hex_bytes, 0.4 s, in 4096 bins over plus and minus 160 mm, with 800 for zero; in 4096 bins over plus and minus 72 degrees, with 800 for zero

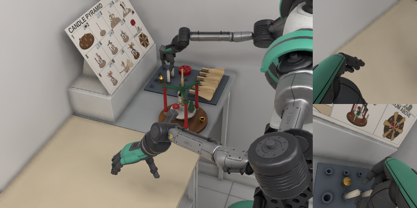R 0 971 1492, 1 100 0, -60 0 80, 16, tips 15 25 124, 15 69 126, 7 43 74, -10 40 66, -21 39 59. L -102 848 754, 1 100 0, 94 -1 -35, 96, tips 15 12 123, 21 -106 124, 4 -106 125, -13 -107 122, -28 -104 102. Base. Camera 1075, -3 62 78, 100 6 0

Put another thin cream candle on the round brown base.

7F47FC9437F980C801DEA80482D8008017C3801800800800800800800800800800800800800800800800000800800800800800800800800800800800800800800800800800800
